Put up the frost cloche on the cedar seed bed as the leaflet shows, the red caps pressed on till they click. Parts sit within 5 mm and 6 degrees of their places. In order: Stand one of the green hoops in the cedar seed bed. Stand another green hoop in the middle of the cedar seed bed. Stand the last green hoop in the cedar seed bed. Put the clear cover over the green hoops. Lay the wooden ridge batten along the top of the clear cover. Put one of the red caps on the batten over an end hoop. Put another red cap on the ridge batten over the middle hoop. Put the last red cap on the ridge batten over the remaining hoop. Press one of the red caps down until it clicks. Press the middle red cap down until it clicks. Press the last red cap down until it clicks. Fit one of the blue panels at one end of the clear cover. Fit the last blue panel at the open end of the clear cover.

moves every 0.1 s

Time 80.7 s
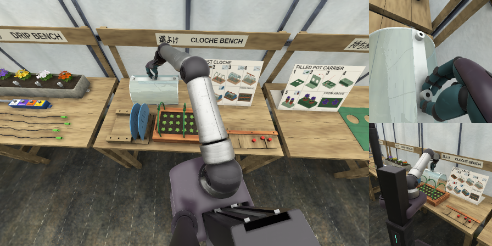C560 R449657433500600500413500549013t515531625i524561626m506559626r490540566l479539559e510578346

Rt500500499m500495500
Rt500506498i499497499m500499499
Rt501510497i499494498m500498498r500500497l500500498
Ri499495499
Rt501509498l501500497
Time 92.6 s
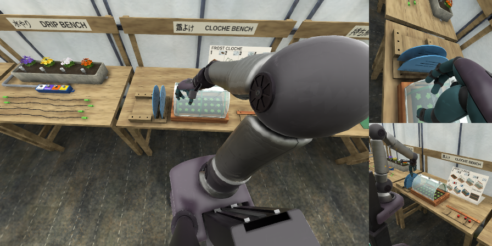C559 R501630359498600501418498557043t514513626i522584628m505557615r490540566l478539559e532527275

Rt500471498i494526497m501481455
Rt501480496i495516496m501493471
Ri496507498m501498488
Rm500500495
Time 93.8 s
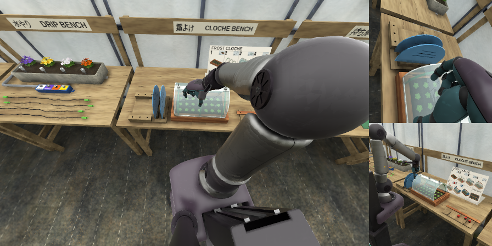C559 R513631360498600501421498561045t516505623i515587622m506544575r490540566l478539559e533527275

R570508503500512500500t500511484i501488484
R573510504500514500500t500509485i501490488
R573511505500514499500t501511490i501492494
R573514506500515499500t500504499i500498499m500500499
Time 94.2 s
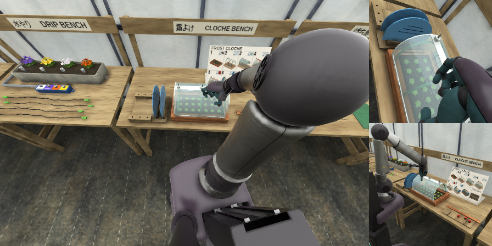C559 R537634361498600501431498573026t516517608i516574608m506544575r490540566l478539559e534528279

R572516507500515499500t500502499i500497500m500500499
R571518508499515499500t500502498i500497499
R570520509499515499500t501509496i502491497m500500498r500501498l500500498
R569522510500515500500t500502499i500499500m500500501r500501500l501500500
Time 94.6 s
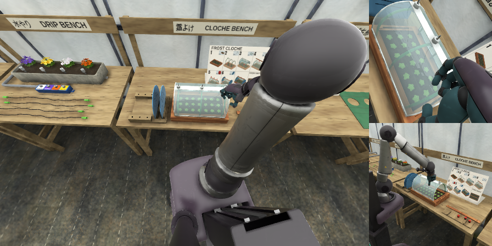C560 R560640364499600501445499583018t516523606i517568606m506544573r490540565l478539559e540530288

R568525511500516500500t501505499i501496499m500500499r500500499l501500499
R568527512500516499500t500498501i499505501m500500501r500500501l500500501
R567528513500515499500m500500501l500500501
R565530514500515499500i499504501r500500501
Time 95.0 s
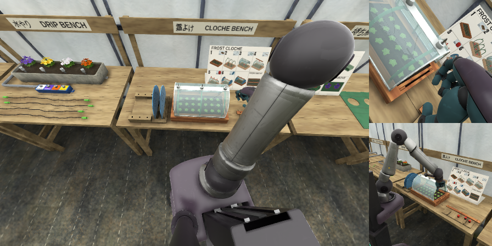C560 R582649368499600500460499592020t517522606i517572607m506544574r490540566l479539559e550535300

R564531514500515499500
R563533515500516499500t500499500
R562535515500516499500
R561537516500515500500
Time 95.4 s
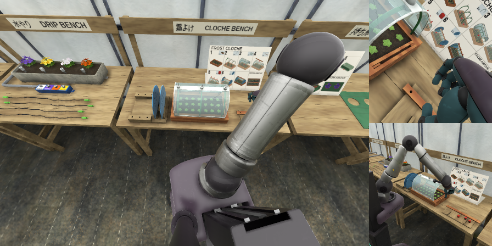C560 R602660374499600500477500597022t517521606i517573608m506544574r490540566l479539560e562544310

R560538517500515499500
R558539518500514499500
R556540518501514499500
R553541518501512499500e531546524
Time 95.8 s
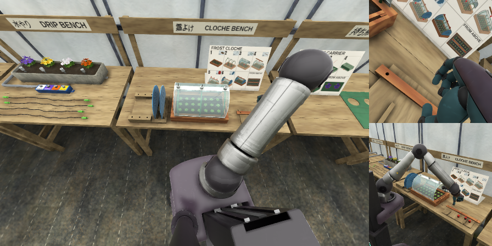C560 R621673380499600500492500600022t517521606i517573608m506544574r490540566l479539560e574556319

R548540517501511500500
R537535514500508499500
R525527509500506499500
R513516505
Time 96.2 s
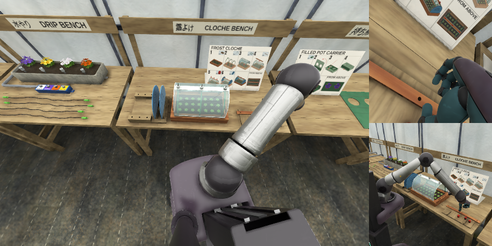C560 R633684384500600499501501600022t517521606i517573608m506544574r490540566l479539560e582570325

hold
hold
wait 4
R498498499
hold
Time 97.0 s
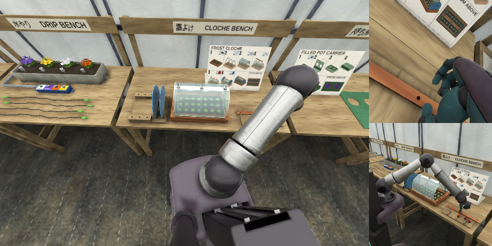C560 R634685384500600500502500600022t517521606i517573608m506544574r490540566l479539560e583572326

hold
hold
hold
R499507499
R499514499t500501500i500499500
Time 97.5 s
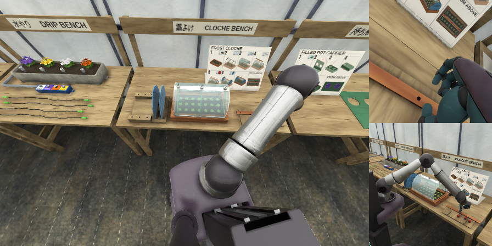C560 R634686385500600500502500600022t517521606i517573608m506544574r490540566l479539560e583572326

R499523498t500503499i500497499m500500498r500500498l500500499
R500526498t500501500i500499500m500500499r499500500l501500500
R500525498m501500500r500500501l501500500
R499520499m500500501r500500501l500500501
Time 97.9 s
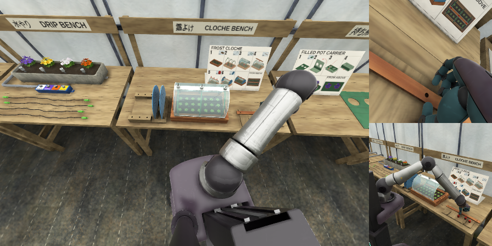C560 R634694384500600500502500600019t517523606i517571607m506544573r490540566l479539559e586577326

R499512499
R499506499
hold
Rt501505500i501495500
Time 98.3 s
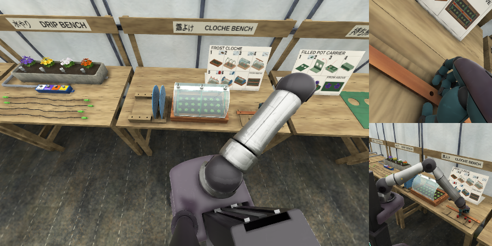C560 R634697384500600500502500600020t517523606i517571607m506544574r490540566l479539560e587579327

hold
hold
Ri500496501
R499500499i500496501
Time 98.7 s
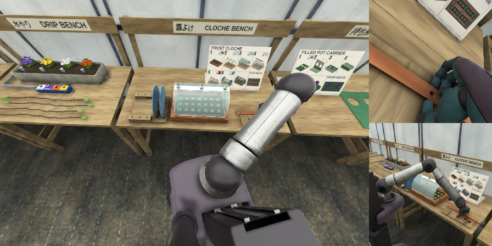C560 R634697384500600500502500600012t517527606i518566607m506544574r490540566l479539560e587579327

Rt500502500i500496501
Rt500498500i500498500
Rt500501499m500500499r500500499l500500499
Rt500502499i500498499m500500497r500500497l501500497
Rt500504499
Ri500497499m500500497r500500497
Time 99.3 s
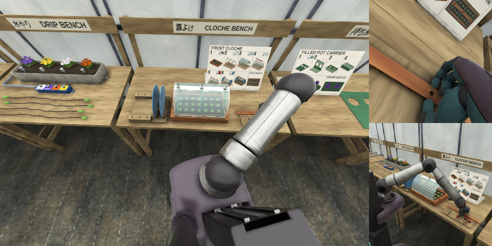C560 R634697385500600500502500600010t517528606i518564607m506544572r490540564l479539558e587579327

Rm500500497r500500497l500500497
Rm500500497
Rm500500497r500500497
Rm500500497r500501498l500501498
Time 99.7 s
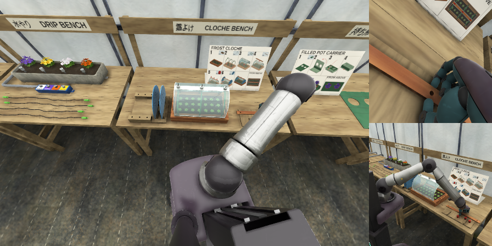C560 R634697385500600500502500600010t517529606i518564607m506544568r490540561l479539555e587579327

R499495499
R499486499
R498471499
R497453498500501500500
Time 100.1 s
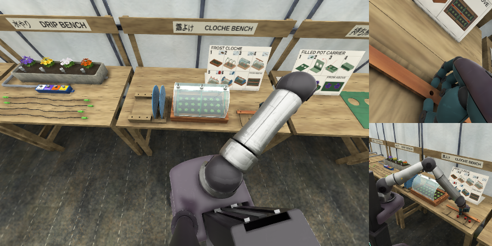C560 R634694384500600500502500600010t517529606i518564608m506544566r490541559l479540554e586577326

R494439498e475460493
R490431497e469456491
R483429496e465454489
R477430495e462454485
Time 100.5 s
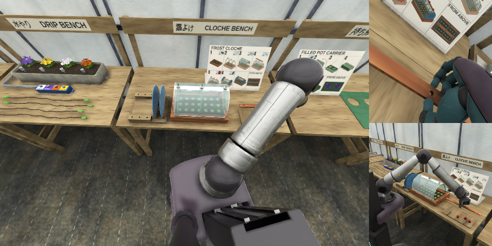C560 R631673384500600500503500600010t517529606i518564608m506544566r490541559l479540554e577563323

R469433494e459455483
R461437495
R454442496
R449447498
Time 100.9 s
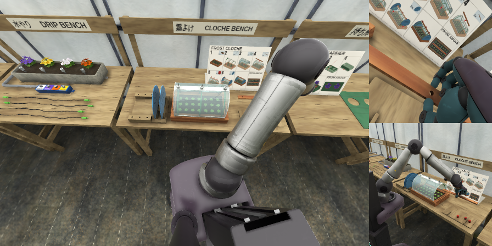C560 R620653383500600500503500600010t517529606i518564608m506544566r490541559l479540554e563548317

R444452499
R439458501500501501500
R436463503
R434468505
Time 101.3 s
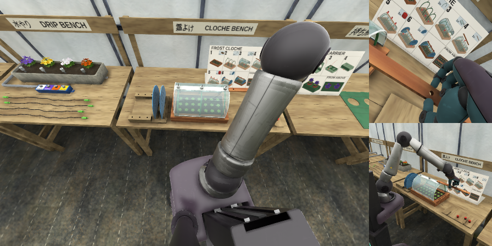C560 R601638383500600500504500600010t517529606i518564608m506544566r490541559l479540554e549538308

R432473507
R431478508
R430483509
R429487511
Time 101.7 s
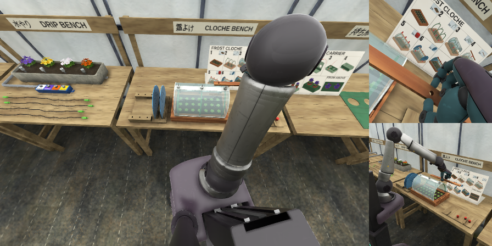C560 R579631386500600500504500600010t517529606i518564608m506544566r490541559l479540554e537532298

R428492512
R428497513
R428503513
R429508514
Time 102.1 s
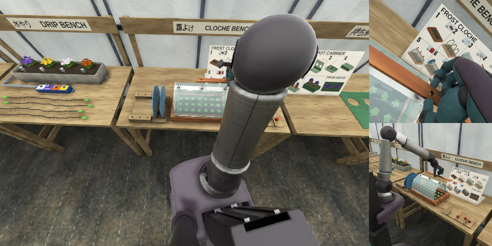C560 R556629391500600500504500600010t517529606i518564608m506544566r490541559l479540554e530531294

R431512514500501500500e472504507
R434517513e470506511
R444518511e471507512
R457516508
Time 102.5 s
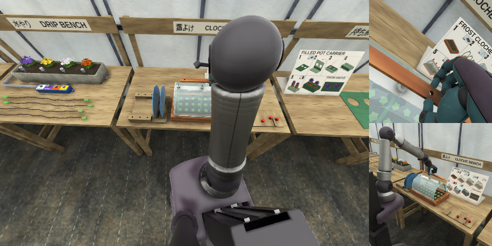C560 R534634395500600499505501600010t517529606i518564608m506544566r490541559l479540554e521532296

R473511505
R486506502
hold
hold
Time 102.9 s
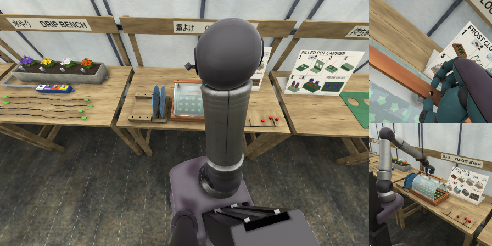C560 R527637397500600500505500600010t517529606i518564608m506544566r490541559l479540554e517533298

hold
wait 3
R502500499
R503500499
hold
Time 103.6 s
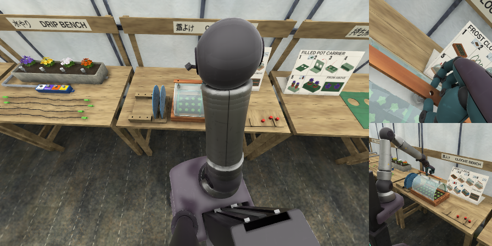C560 R527637397500600500505500600010t517529606i518564608m506544566r490541559l479540554e517533299

hold
hold
R500503499502499501500
R499506499503499501500
R500508498
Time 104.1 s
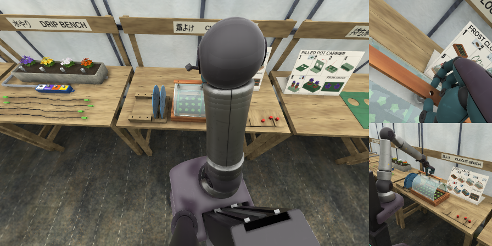C560 R527638397499600501504499600010t517529606i518564608m506544566r490541559l479540554e519533299

R500508499
R501508499
R501508499
R501506499
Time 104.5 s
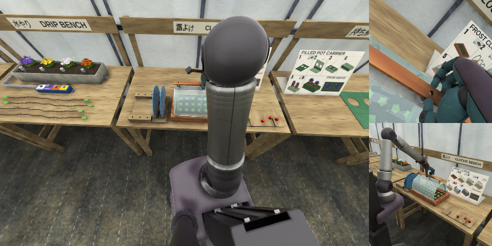C560 R527641397499600502504498600010t517529606i518564608m506544566r490541559l479540554e520534300

hold
hold
hold
hold
R501502499
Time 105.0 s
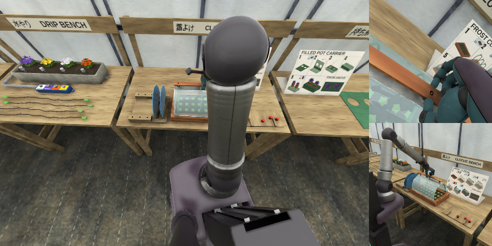C560 R527642397499600502504498600010t517529606i518564608m506544566r490541559l479540554e520534301

R501505499
R501508499
R500508499t500501500
Ri500499500
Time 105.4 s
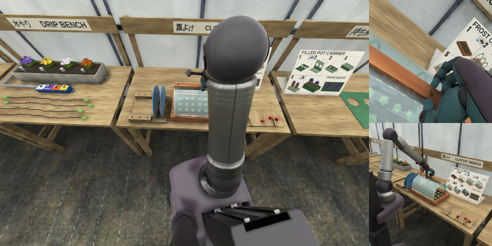C560 R527645397499600502504498600010t517529607i518564608m506544566r490541559l479540554e521534302

R500502499t500499500i500501500
R501500499t500497500i500503500
Rt499494500i499505500
Rt499492501i499508500m500500504r500500502l500500502
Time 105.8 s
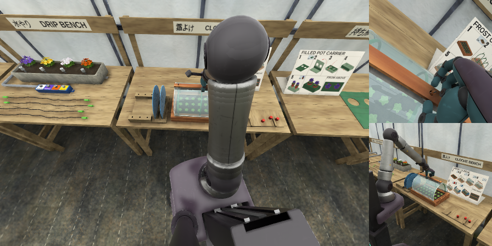C560 R527645397499600502504498600016t517525607i517568608m506544566r490541559l479540554e521534303

Rt499495500i499506500m500500506l501498503
Ri500503500m500500506
Rm500500504r500500502l501499503
Rl500500502
Rm500500502r500500502
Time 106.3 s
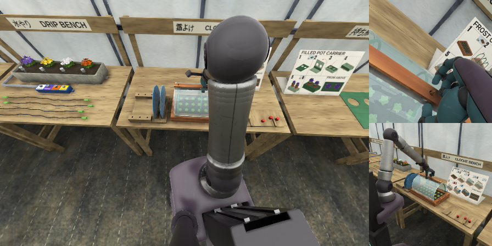C560 R527645397499600502504498600022t516521607i517573608m506543573r490541563l479538558e521534303

Rr500500502l500500501
Rl500500501
Rr500500502
Rl500501501
R501494499r500499501
R501484499
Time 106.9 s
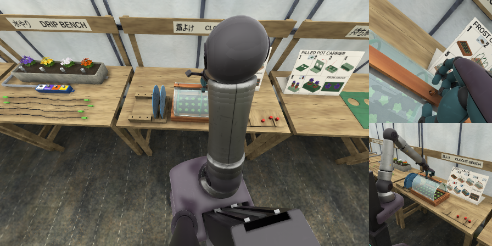C560 R527644396499600502504498600022t516521607i517573608m506543574r490540566l479539559e521534303

R501474499
R501469499
R501474499
R501483499
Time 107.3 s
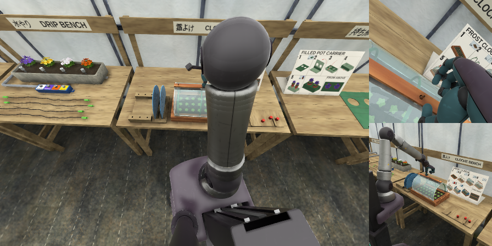C560 R527636397499600502504498600022t516521607i517573608m506543574r490540566l479539559e519533298

hold
hold
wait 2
Rt500500501i500501502
Rt501495508i500508510m499501511
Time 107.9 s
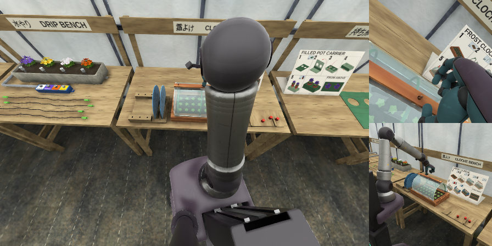C560 R527634397499600502504498600022t516521607i517573609m506543575r490540566l479539559e519532296

Rt501484516i502520516m499511532
Rt502473515i504526514m499539547
Rt498472508i506523506m501559538
Rt499483502i503512501m501547520
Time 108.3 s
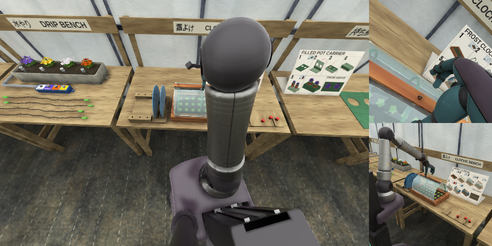C560 R527634397499600502504498600087t517493624i521603625m505587625r490540566l479539559e519532296

Rt498492499i503505499m501529503
Rm501511500
Ri502501500
Rt499499500m500503500
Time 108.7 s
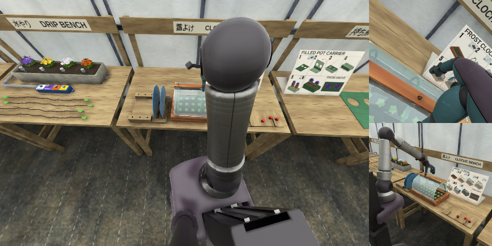C560 R527634397499600502504498600096t516488623i523604625m507606626r490540566l479539559e519532296

hold
hold
hold
R510500499t500509501i500488501m500490500
R521501499t500511501i500486501m500488500
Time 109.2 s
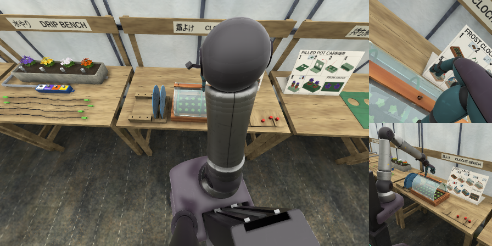C560 R528635397499600502504498600096t515489623i524603625m506605625r490540566l479539559e519532297

R538502499t500513501i500487500m500489500
R552503499t500512500i500489500m500488500
R564504498t500513500i500488500m500488500
R570506496t500513500i500488500m500488500e532503512
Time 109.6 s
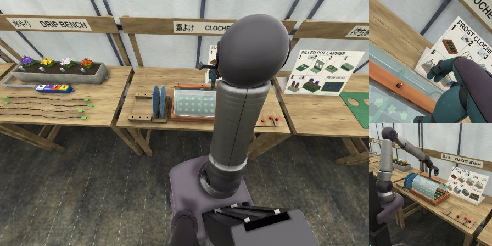C560 R542636397499600502504498600066t515506624i524585626m506588626r490540566l479539559e527532299

R572509493t500512500i500489500m500488500
R572511492500500500500t500511500i500488500m500488500
R570515489t500510500i500495500m500488500
R569518487t500508500i500495500m500495500
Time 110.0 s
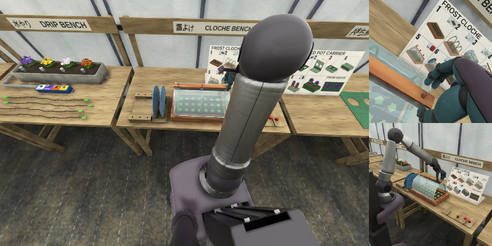C560 R565639395499600502504498600038t515520624i524572626m506574626r490540566l479539559e538534303

R568522484t500502500m500496500
R567524483499500499500t500499500i500499500
R565527481t500506499i500496499m500494499l500500499
R562530479t500501500i500499500m500499500l500499500
